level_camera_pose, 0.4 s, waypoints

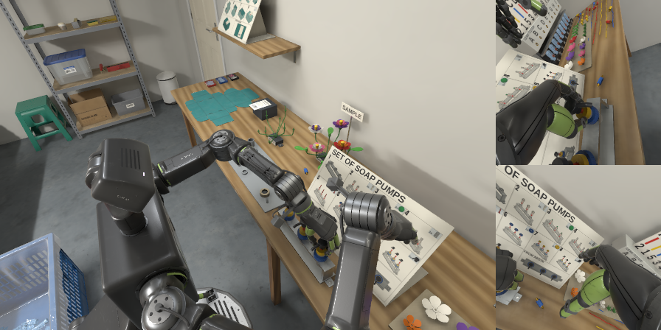R 260 580 366, 0 100 0, 89 0 45, 96, tips 15 -12 123, 21 106 124, 4 106 125, -13 107 122, -28 104 102. L 155 729 458, 7 100 -1, -83 6 56, 20, tips 16 -32 123, 24 -68 125, 7 -66 125, -10 -43 56, -22 -41 51. Base. Camera 849, -6 65 76, 100 9 0
R565645342500600500589500545096t500500500i500500500m500500500r500500500l500500500 L539682364507600499417506556020t500500500i500500500m500500500r500500500l500500500 B500500500

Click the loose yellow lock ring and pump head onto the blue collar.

L539686364506600499417506556006t504467485i498521493m499518492l501502502
